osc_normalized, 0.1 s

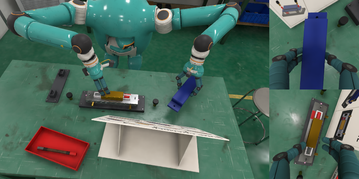R 512 -31 120, 10 28 -95, 93 31 19, 42, tips 0 -30 145, 12 29 147, -12 29 147. L 460 356 88, 33 -5 -94, -55 -82 -15, 50, tips 0 34 145, 12 -34 146, -12 -33 146. Base. Camera 971 96 757, -59 1 -81, -6 100 6

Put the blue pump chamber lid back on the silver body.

[0.001, -0.116, -0.001, -0.060, -0.087, 0.292, 0.34, 0.000, 0.000, 0.000, 0.000, 0.000, 0.000, 0.000, 0.000, 0.000, 0.014, -0.103, 0.071, 0.007, 0.007, -0.072, 0.44, 0.000, 0.000, 0.000, 0.000, 0.000, 0.000, 0.000, 0.000, 0.000, 0.000, 0.000, 0.000]
